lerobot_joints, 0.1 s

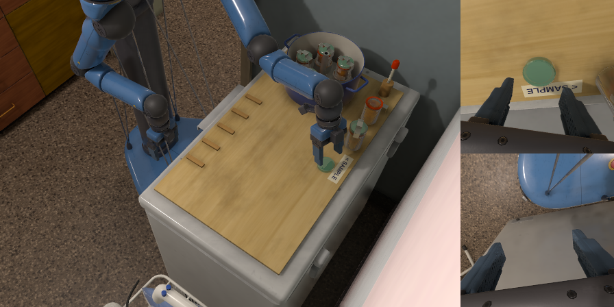R joints 0 -44 139 0 -95 0, 174 -215 718, 0 0 -100, 0 100 0, 94. L joints -23 53 59 -1 -99 3, 702 -44 920, 23 -8 -97, 34 94 0, 64. Torso joints 571. Base. Camera 921 -814 2000, -35 46 -82, 80 59 -1
{"right_j1.pos": -0.1, "right_j2.pos": -44.1, "right_j3.pos": 139.4, "right_j4.pos": 0.0, "right_j5.pos": -95.3, "right_j6.pos": 0.1, "right_grip.pos": 100, "left_j1.pos": -22.9, "left_j2.pos": 53.3, "left_j3.pos": 59.5, "left_j4.pos": -0.9, "left_j5.pos": -98.7, "left_j6.pos": 2.8, "left_grip.pos": 69, "t1.pos": 571.1, "forward.pos": 0.0, "left.pos": 0.0, "turn_left.pos": 0.0}

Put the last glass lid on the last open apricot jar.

{"right_j1.pos": -0.2, "right_j2.pos": -44.1, "right_j3.pos": 139.4, "right_j4.pos": 0.0, "right_j5.pos": -95.4, "right_j6.pos": 0.2, "right_grip.pos": 100, "left_j1.pos": -22.8, "left_j2.pos": 52.4, "left_j3.pos": 57.6, "left_j4.pos": -0.9, "left_j5.pos": -96.1, "left_j6.pos": 2.7, "left_grip.pos": 69, "t1.pos": 571.0, "forward.pos": 0.0, "left.pos": 0.0, "turn_left.pos": 0.0}
